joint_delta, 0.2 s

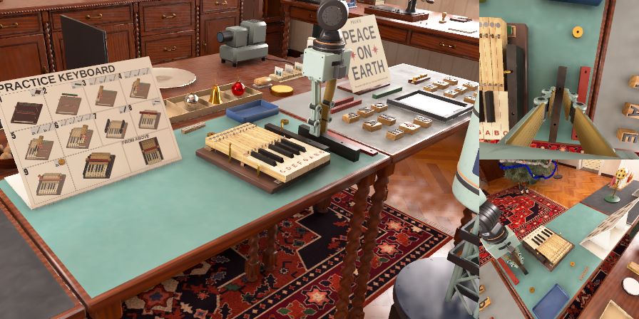R joints 54 41 133 0 6 38, 360 -450 56, 0 0 -100, -100 3 0, 21. Torso joints 166. Base. Camera 1451 386 624, -60 -66 -45, -75 66 3

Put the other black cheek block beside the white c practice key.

R499483499498518503479 B500500500
